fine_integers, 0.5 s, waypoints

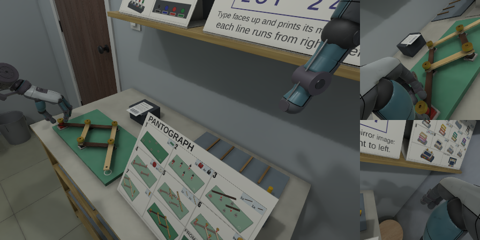R 590 -98 522, 0 -1 -100, 87 -50 0, 119, tips 21 -14 152, 30 130 154, 6 130 155. L 308 764 67, 8 -2 -100, -98 19 -9, 29, tips 22 -33 153, 34 -83 155, 9 -83 155. Base. Camera 334 -136 609, 48 66 -58, 83 -56 6
59030,-9811,52168,27162,15680,-105,11900,2130,-1358,15191,2992,12958,15360,577,13027,15451,30774,76371,6657,-19584,23840,-1032,2909,2153,-3320,15315,3401,-8280,15476,896,-8258,15458,0,0,0

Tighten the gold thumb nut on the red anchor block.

59031,-9881,52164,27166,15680,-99,11900,2124,-1353,15192,2996,12954,15362,572,13023,15453,30781,76328,6658,-19575,23833,-1025,373,2154,-4197,15315,3405,-7464,15482,899,-7620,15444,-3,-20,1
